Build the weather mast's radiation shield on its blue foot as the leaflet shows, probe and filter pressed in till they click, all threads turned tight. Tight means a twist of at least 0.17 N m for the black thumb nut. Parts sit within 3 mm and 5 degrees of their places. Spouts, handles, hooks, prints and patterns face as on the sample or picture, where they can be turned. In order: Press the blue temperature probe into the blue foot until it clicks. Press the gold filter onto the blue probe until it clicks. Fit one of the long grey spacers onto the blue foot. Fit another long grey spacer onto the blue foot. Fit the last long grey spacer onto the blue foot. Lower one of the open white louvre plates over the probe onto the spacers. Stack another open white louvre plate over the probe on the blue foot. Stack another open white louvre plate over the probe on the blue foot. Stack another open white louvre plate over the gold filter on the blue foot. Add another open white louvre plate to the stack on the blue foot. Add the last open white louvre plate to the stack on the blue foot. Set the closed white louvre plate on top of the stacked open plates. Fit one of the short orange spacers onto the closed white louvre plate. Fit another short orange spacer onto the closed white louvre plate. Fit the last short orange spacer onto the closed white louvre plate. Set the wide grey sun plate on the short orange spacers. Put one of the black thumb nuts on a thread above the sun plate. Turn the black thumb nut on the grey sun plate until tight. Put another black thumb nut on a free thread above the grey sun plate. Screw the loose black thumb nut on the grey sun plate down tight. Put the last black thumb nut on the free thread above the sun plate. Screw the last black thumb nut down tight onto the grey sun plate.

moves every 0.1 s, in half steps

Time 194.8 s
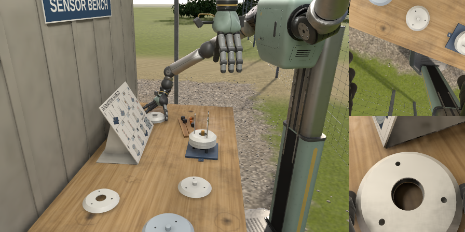C522 R470662639471570434408499539126t500424645i523602629m500574647r477602630e549564664 L536542459499600500485500599126t500576645i523426647m500426647r477426647e607467434

Rt500505500m500495500
hold
Rt500504499
Rt500503501m500495502
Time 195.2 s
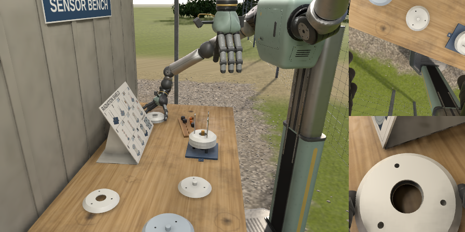C522 R470662639471570434408499539123t500429645i523602629m500570647r477602630e549564664 L536542459499600500485500599126t500576645i523426647m500426647r477426647e607467434

Rt500512504i500495504m500479505r500498502
R504494499t500521506i500494505m500463505r500494505
R504490499t500525506i500494505m500460504r500492506
R504482499t500526505i500494505m500460503r500493506
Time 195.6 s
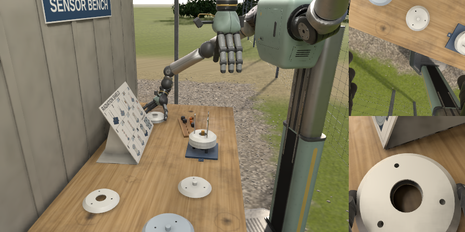C522 R470661639471570434408499539120t500430646i523597634m500568648r477596635e550564665 L536542459499600500485500599126t500576645i523426647m500426647r477426647e607467434

R505472496499500498500t500525504i500494505r500494505
R511448485499496498500i500493505r500493504
R522426470500492500500i500493504e548474564
R531416454501490502500i500493504r500497502
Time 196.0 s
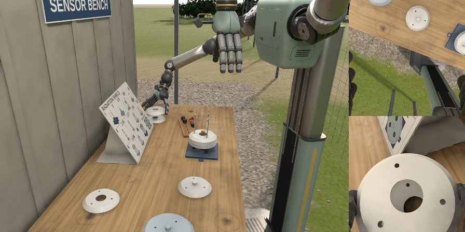C522 R473649635474570433407499536119t500431646i523589640m500568648r477586642e557561675 L536542459499600500485500599126t500576645i523426647m500426647r477426647e607467434

R539418439500490500500i500493504
R544424426500488500500i500493504r500503498
R547432424500486500500i500493504
R548438421497486500500
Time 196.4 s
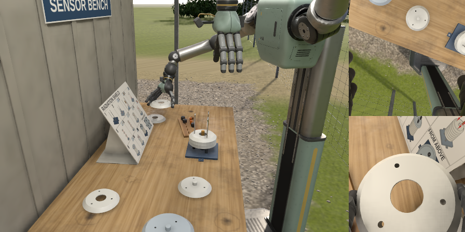C522 R482634620480570432404499528119t500431646i523581644m500568648r477586642e565556684 L536542459499600500485500599126t500576645i523426647m500426647r477426647e607467434

R549444420497486500500
R551452418500486500500
R552452414500484500500
R555458414499484498500
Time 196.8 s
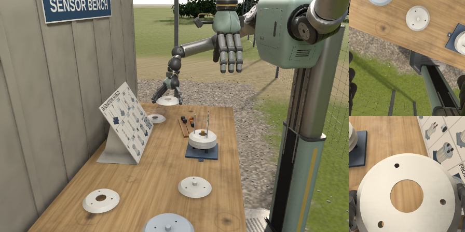C522 R493623602487570430402499518119t500431646i523579645m500568648r477585642e567555686 L536542459499600500485500599126t500576645i523426647m500426647r477426647e607467434

R555462411497484500500e486504491
R557468410498484501500
R554472413500484500500
R555474411499484498500
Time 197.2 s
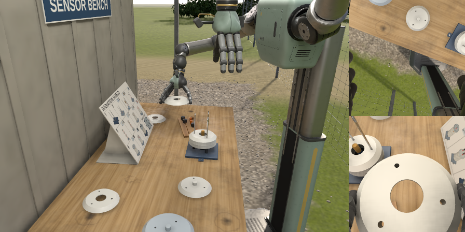C522 R505617583496570428400500506119t500431646i523579645m500568648r477585642e565557684 L536542459499600500485500599126t500576645i523426647m500426647r477426647e607467434

R555476411500486500500
R557480410500486500500
R557484410500486500500
R557486410500488500500
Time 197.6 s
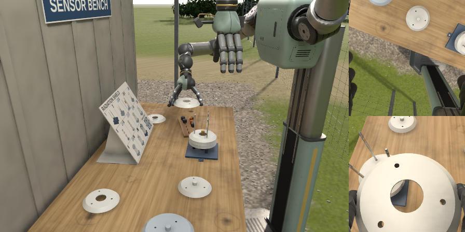C522 R516613563503570429400499496119t500431646i523579645m500568648r477585642e559562676 L536542459499600500485500599126t500576645i523426647m500426647r477426647e607467434

R554490416500490500500
R547494427499490498500
R538498440499492498500
R527502461500494500500
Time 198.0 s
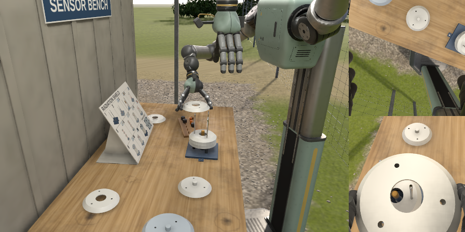C522 R526612548508570429401500489119t500431646i523579645m500568648r477585642e554568666 L536542458499600500485500599126t500576645i523426647m500426647r477426647e607467434

R517504480
R508502493
hold
hold
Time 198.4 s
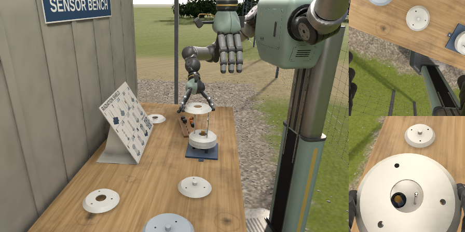C522 R527613546508570429401500488119t500431646i523579645m500568648r477585642e553570663 L536542459499600500485500599126t500576645i523426647m500426647r477426647e607467434

hold
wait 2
R500500503
R498500504
hold
